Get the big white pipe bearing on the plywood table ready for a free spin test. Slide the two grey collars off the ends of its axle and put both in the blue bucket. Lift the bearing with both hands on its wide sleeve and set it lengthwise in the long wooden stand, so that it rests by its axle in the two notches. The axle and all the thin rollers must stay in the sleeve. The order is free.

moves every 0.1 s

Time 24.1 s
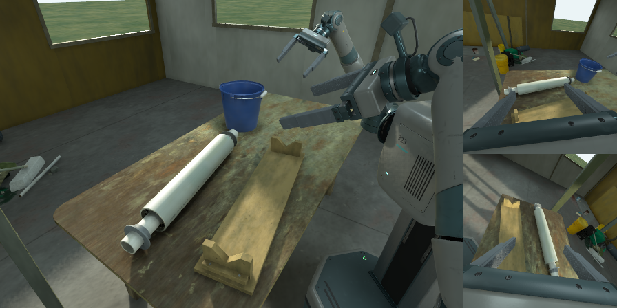C532 R562569526434563459430469564128e658591571 L536552380439547563561478576128e574583281

R501499499 L501499499
R495503494501500500500
R486511487502500499500
R475519478504500498500
R467526472505499498500
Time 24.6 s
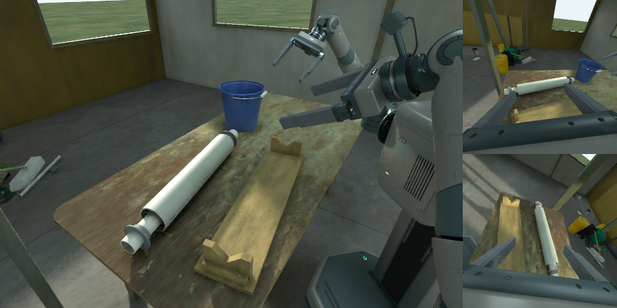C532 R556573521435565461429468563128e655590571 L536552380439547563561478576128e574583281

R461529468506499498500
R458531466506499498500
R457532464506499498500
R457533464506499498500
R457533463506499498500
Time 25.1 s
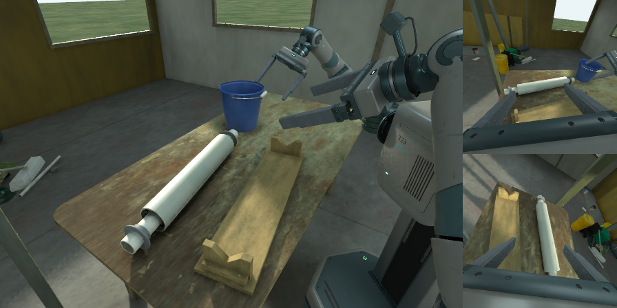C532 R537588506439571466427465559128e636587573 L536552380439547563561478576128e574583281

R457533463506500498500 L502499499
R456533464506500498500
R456533464506500498500
R456533464507499498500
R456533464507499498500e425522476
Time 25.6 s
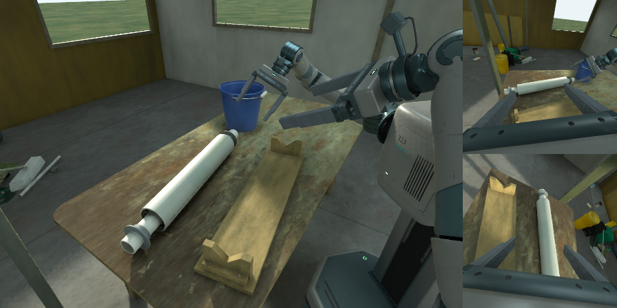C532 R517603490442577472425463555128e603594568 L536552380439547563561478576128e574583281

R457533464507499498500e430519471
R457532464506500498500
R457532464506500498500
R456533464507500498500
R456533464507499498500
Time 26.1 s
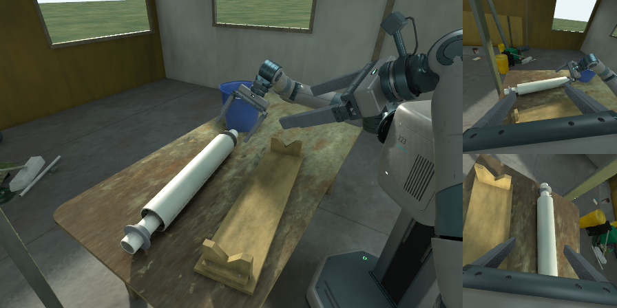C532 R497618474445581480423461550128e574603554 L536552380439547563561478576128e574583281

R456533464507499498500
R457533465506499498500
R456533465506500498500
R456533465507500498500
R456533465507500498500
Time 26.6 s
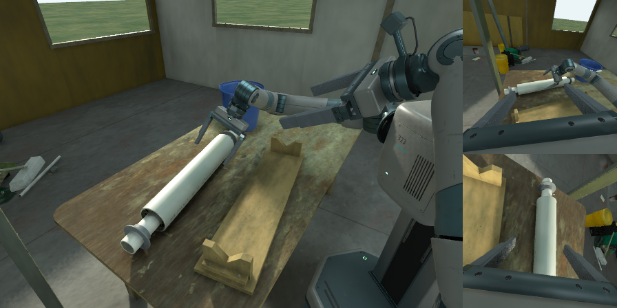C532 R479632460449585486421460546128e554611535 L536552380439547563561478576128e574583281

R456532465507499498500
R456532466506499498500
R456532466506499499500
R456532466507500499500
R457530467507500499500
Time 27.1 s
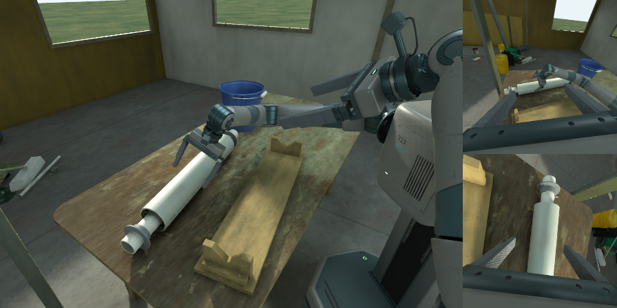C532 R457649443453588495418459541128e540615512 L536552380439547563561478576128e574583281

R460528470506499499500
R465525474505499499500
R470521478504499499500
R479514485503500500500
R488506493
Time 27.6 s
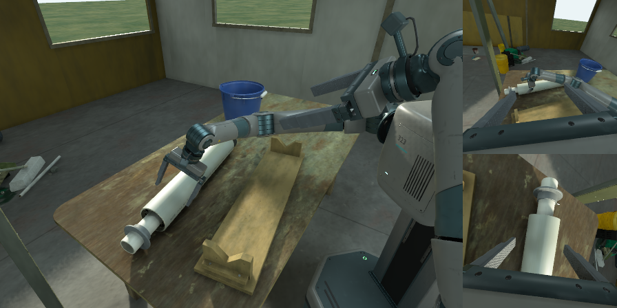C532 R444659432456590501417458537128e533615491 L536552380439547563561478576128e574582281

R496501499
hold
hold
hold
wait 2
R502497501
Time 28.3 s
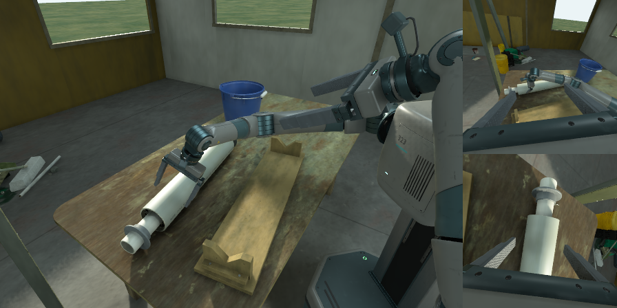C532 R443659432455589501417458537128e533615490 L536552380439547563561478576128e574583281

hold
hold
hold
R500501500
R495509500
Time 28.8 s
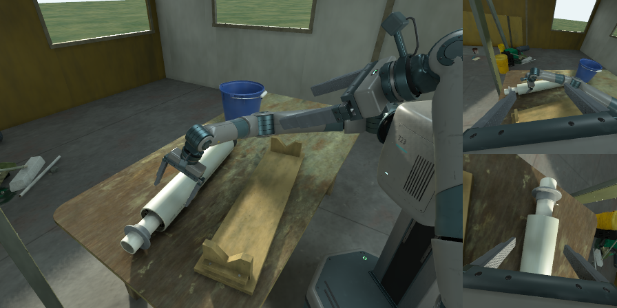C532 R443659432455589501417458537128e533615491 L536552380439547563561478576128e574583281

R490518500
R485527500
R482532500
R482535501
R483535501
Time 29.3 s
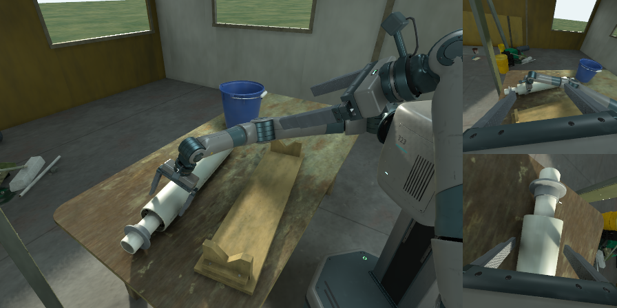C532 R436672432455589501417458537128e532619485 L536552380439547563561478576128e574582281

R485530501
R488524501
R493515500
hold
hold
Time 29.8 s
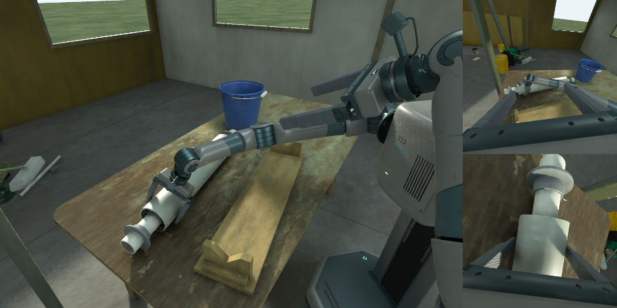C532 R431681432455589501417458537128e532622480 L536552380439547563561478576128e574582281

hold
hold
R501499501500501500460
R501499501500501500460
R502499500500500500460
R502499500500500500490
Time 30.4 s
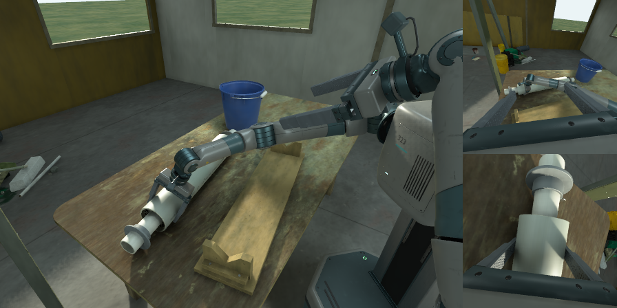C532 R431681432455589502418458537114e532623480 L536552380439547563561478576128e574583281

R503498499500500500490
R508496493500498500490
R514494486500496500500
R521494477499494499500
R524494471499493499500
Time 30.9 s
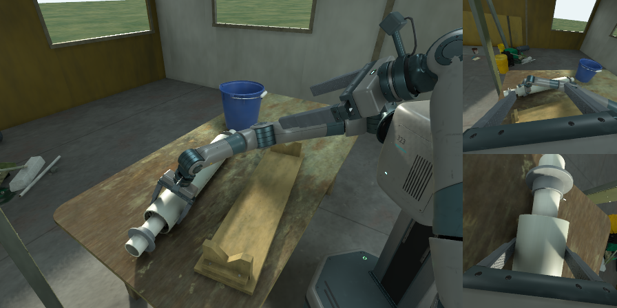C532 R436681429455589500416457534114e533624482 L536552380439547563562478576128e574582281

R526494468499493500500
R526494468500493500500 L502499499
R526494468499493500500
R526494469499492500500
R527494469499492500500 L502499500
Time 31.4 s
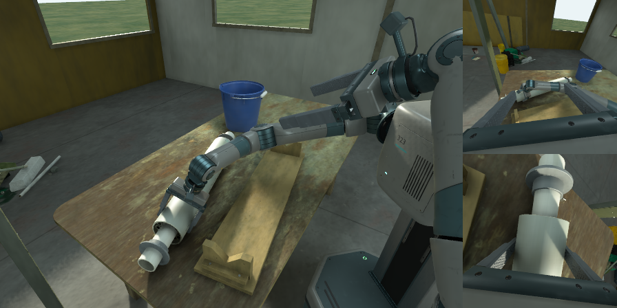C532 R447681416455589496413457526114e533626483 L536552380439547563561478576128e574582281

R526495469499492500500
R522496472499493500500
R518498477499494500500
R512499485
R507499491499497500514
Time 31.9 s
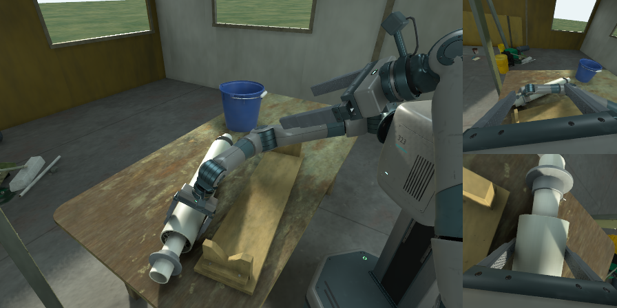C532 R454681408455589493412457520114e534627482 L536552380439547563561478576128e574582281

hold
hold
hold
hold
hold
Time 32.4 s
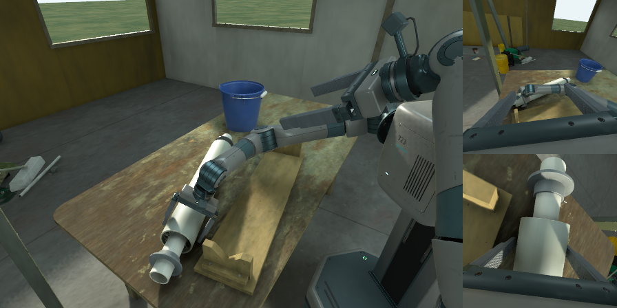C532 R455681406455589492412457519128e534628482 L536552380439547563561478576128e574583281

R502497501
R506487502 L501499501
R512474503
R520459505
R526451510 L501501500
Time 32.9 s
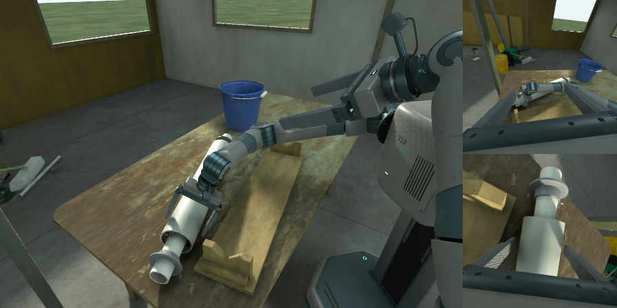C532 R459671408455589491412457519128e533625485 L536552380439547564562478576128e574583281

R528453524501500499500 L495509500497502501500
R527462538502501499500 L488519499493504502500
R524476553 L479530498489507503500
R520487561502501499500 L473538497486509503500
R518494565502501499500 L469545496484510504500
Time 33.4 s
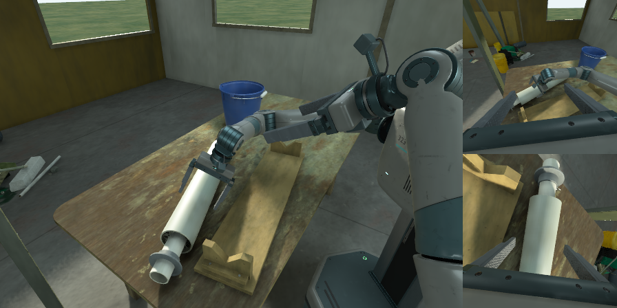C532 R469659427455589494412457519128e537619503 L528563379443554562569490572128e573588281

R517496566502501499500 L467547495483510504500
R518497566502501498500 L466549494482510504500
R517496566502501499500 L467548494482510504500
R517496565503501499500 L467548494482510504500
R517496565503501499500 L466549494483510504500
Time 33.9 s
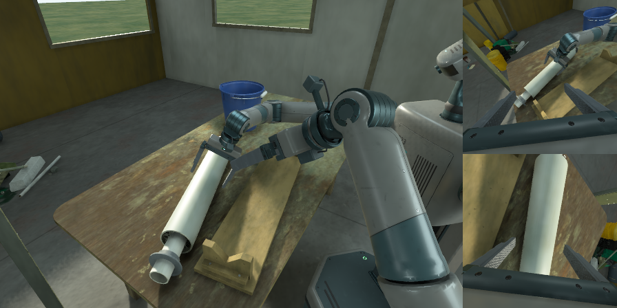C532 R476657456456590497412457519128e549616526 L513585376449567554580512559128e572597283

R517496565503501499500 L466549493483510504500
R517496565502502499500 L466549493483511505500
R517496565502502499500 L466548493482511505500
R517496565502501499500 L466547493482510505500
R517496565502501499500 L465547492482510504500
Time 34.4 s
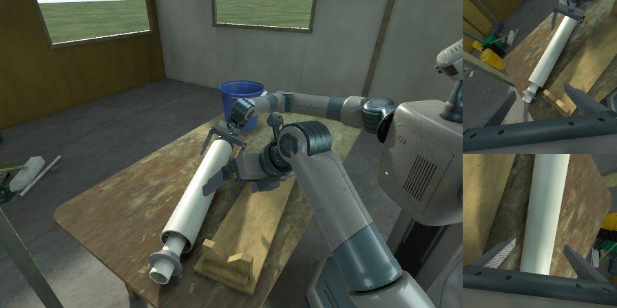C532 R483656485457590501411458519128e565612546 L497607374453577543587531539128e569603287

R517496565502501499500 L465547492483510504500
R517495564502501499500 L465547492483510504500
R517496564503501499500 L465547492483510505500
R517495564 L465547492483510505500
R517495565503501500500 L465547492483510505500
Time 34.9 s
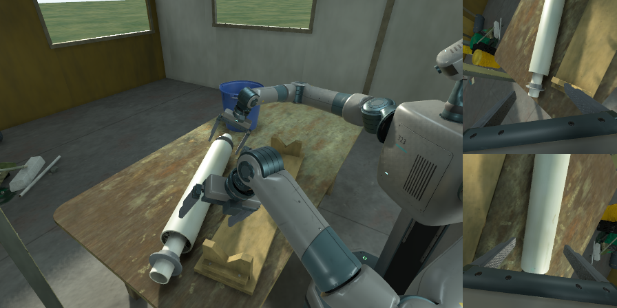C532 R490655514458591504411458519128e585606560 L481629370454584529589543515128e565607293

R518496565 L465547492482510505500
R517495564502501500500 L465546492482510505500
R516495561502502500500 L467543492483510505500
R515495557 L470539493485509504500
R513496548502501500500 L474532494488508504500
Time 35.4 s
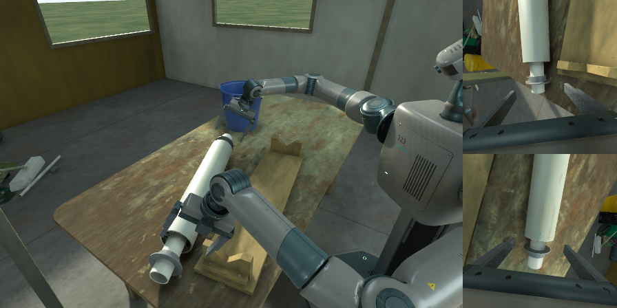C532 R496654542458591507411458519128e602599568 L466649367453587515587549488128e561610302

R511497538 L480524495491506503500
R507497523 L488514496494503502500
R504497511501501500500
R502498502
hold
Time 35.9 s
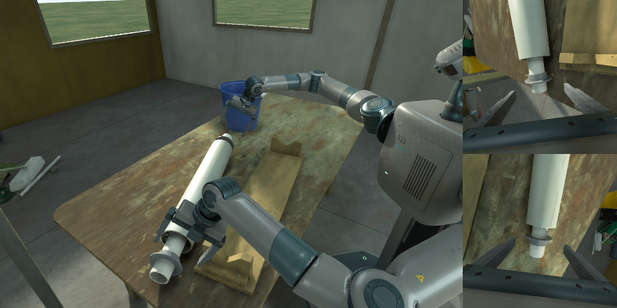C532 R498653550458591509412458519128e608596570 L461654366452587510585549482128e559611306

hold
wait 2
R501499498 L502498499
R501499497 L502497499
hold
hold
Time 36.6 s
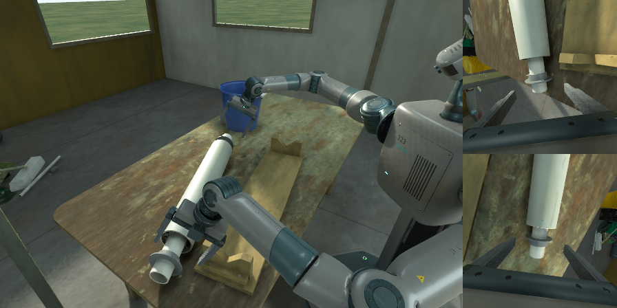C532 R498654549458591509412458519128e608596570 L461654366452587510585549482128e559611306

hold
R498507501 L496508501
R494517502 L490517503500501501495
R490528504 L484527505
R488534505500501500500 L480531506
R487535505 L480533506
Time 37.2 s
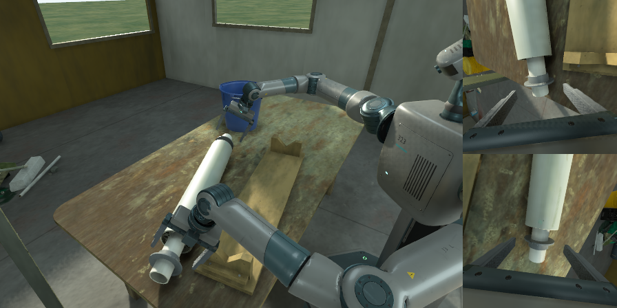C532 R495662551459591509411458519128e605598569 L456662368451587511585550481123e558614311

R487534504 L481533505
R486532503 L482532504
R487531503 L484531504
R488527502 L485526503
R491521502 L488521502
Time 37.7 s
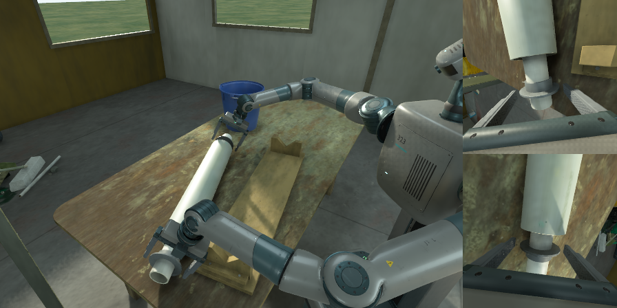C532 R489677552459591509411458520128e599604567 L448676370452587511585550481123e556620321

R495512501 L493513501
L498506500500500500500
R500500499 L501500500
hold
hold
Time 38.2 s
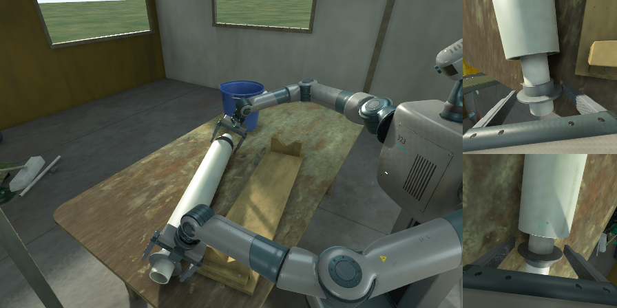C532 R487681553459591509412458520128e597606566 L446680370452587511585550481123e555621324

R501499499500500500460 L501499499500500500460
R501498499500500500460 L501498499500500500460
R502498499500500500460 L502499499500500500460
R502498499500500500490 L502498500500500500490
R502498501500500500490 L501498498500500501490
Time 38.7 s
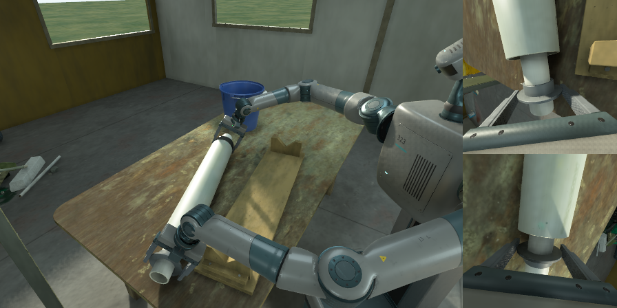C532 R487681553459591509412458520107e597606566 L446680370452587511585549481107e555621324

R504498512500500500490 L498498488500500501490
R507498525 L495498475
R510498536 L493498464
R512498541 L492498458
R512497545 L491496455
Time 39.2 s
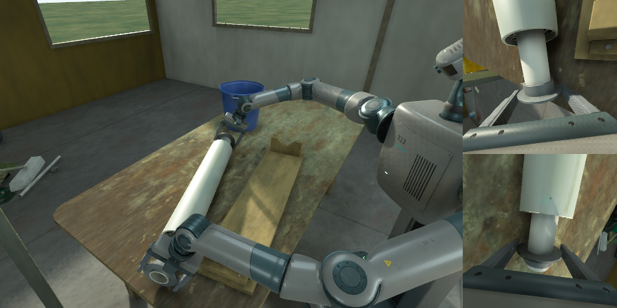C532 R489681564459591509412458520107e601603568 L443680360451587511584550481107e556620321

R512493544 L492492457
R509476533 L494474469500500500500e498488497
R506456520500501500500 L497454482
R503439510499506502500 L501438494501500500500
R503436506497511504500 L505436503
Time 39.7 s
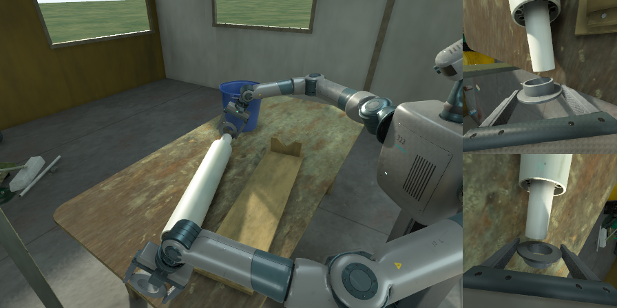C532 R492669577459591509412458522107e606599569 L441667348451587511585550481107e556613316

R502441505495516505500 L511440516503500500500
R502447506494519506500 L519450529505500499500
R501453507494520506500 L526464542508500499500
R502456507494521507500 L531477551510501498500
R502457507494521507500 L535487556510501498500
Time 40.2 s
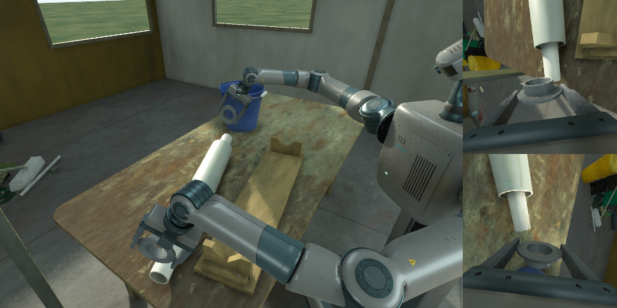C532 R493646580454588514426454549107e609595570 L448647361452586518585551485107e556606312

R502457507493521507500 L536491557511501498500
R502459508493520507500 L536493557511501498500
R503460509494520507500 L536493558511501498500
R504463511494521507500 L536493558511501498500e499517510
R505465513494521507500 L536493558511500499500e498517512
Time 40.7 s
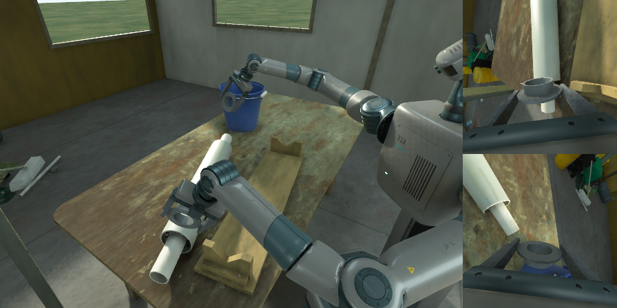C532 R493629584450585520451454574107e610594570 L463644387454583531586550492107e557611312

R505468516494521507500 L535492557511500499500
R505471518494521507500 L535493558511501499500
R506474520493521506500 L535492558511501498500
R507476522493520506500 L535492557511501498500
R508479524494520507500 L536491557511501498500
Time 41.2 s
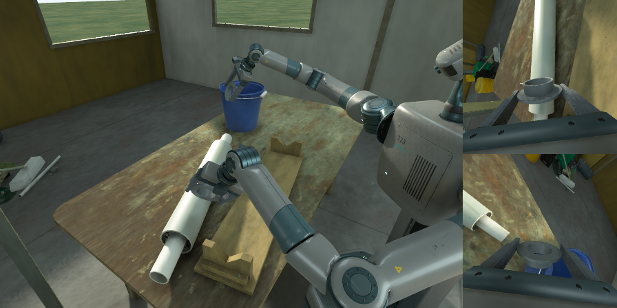C532 R495617593450582527482460590107e608594570 L478641413456578545587549500107e556617318

R509482526494521507500 L536491557510501499500
R510484528494521507500 L536491557510501499500
R510487530494521507500 L535492557511500499500
R510491532494521506500 L535491557511500499500
R511493535494521507500 L535491556511500498500e499517533
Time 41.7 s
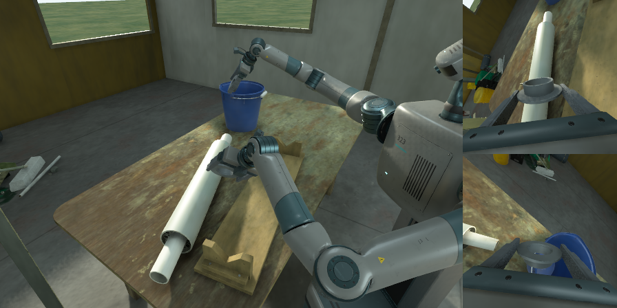C532 R499611606451580535515469594107e608594570 L493638439457571557588547508107e555623329

R512494536494521507500 L536491556510501499500e500517535
R513496538494521507500 L535491556511501499500
R513497538494521507500 L534491554510501499500
R513498538494520506500 L532491550510500499500
R513498537494520506500 L527493542508500499500
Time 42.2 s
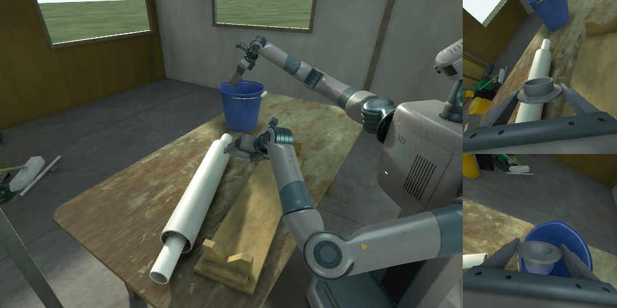C532 R503610621455580540544481588107e606594569 L506635461459563566589544513107e555630344

R513498537494521506500e486501495 L522494533507500499500
R513498537494521507500e484498495 L513495519e502504514
R513497537495521507500 L507497508502501500500e501504508
R513497537495520507500
R512498535495520506500
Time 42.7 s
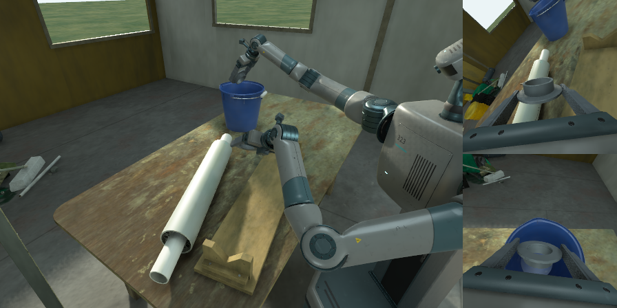C532 R509610640461580546573496569107e599594567 L513633472460558571589542516107e556632350

R510498528496516505500
R508498521497513503500
R506498512499508502500
hold
hold
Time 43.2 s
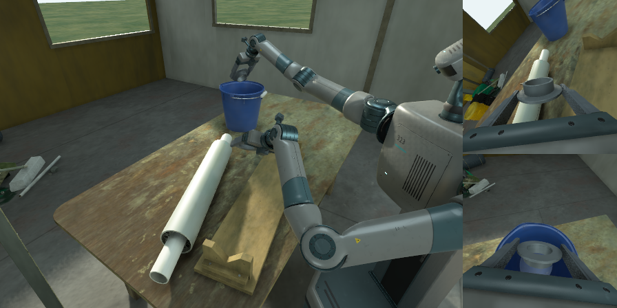C532 R511610649465581548584503554107e591591564 L513633472460558571589542516107e556632350

hold
hold
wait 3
R502497497
hold
hold
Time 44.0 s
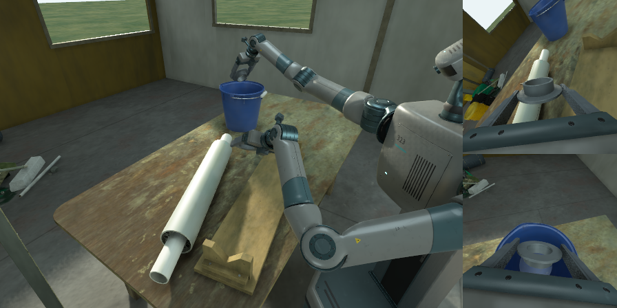C532 R511610649466580548584503555107e592592564 L513633472460558571589542516107e556632350

hold
R501509498499500499500
R499521499498500499500
R497535499498500498500
R497544500498501498500
R498549501498501499500
